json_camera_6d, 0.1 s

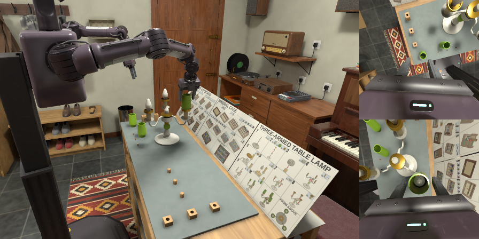R 39 -124 1244, -12 72 68, 94 -13 31, 68. L -306 -293 1479, 19 89 40, 2 41 -91, 46. Base. Camera 714, 1 -91 -41
{"right": {"position": [0.039, -0.124, 1.244], "rotation": [-0.313, -0.679, 0.664, 0.942, -0.132, 0.309], "gripper": 0.068}, "left": {"position": [-0.306, -0.293, 1.479], "rotation": [0.981, -0.185, -0.056, 0.025, 0.407, -0.913], "gripper": 0.046}, "base": [0.000, 0.000, 0.000]}

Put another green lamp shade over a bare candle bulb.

{"right": {"position": [0.040, -0.128, 1.240], "rotation": [-0.313, -0.680, 0.664, 0.942, -0.133, 0.308], "gripper": 0.068}, "left": {"position": [-0.305, -0.289, 1.476], "rotation": [0.981, -0.183, -0.060, 0.020, 0.406, -0.914], "gripper": 0.046}, "base": [0.000, 0.000, 0.000]}
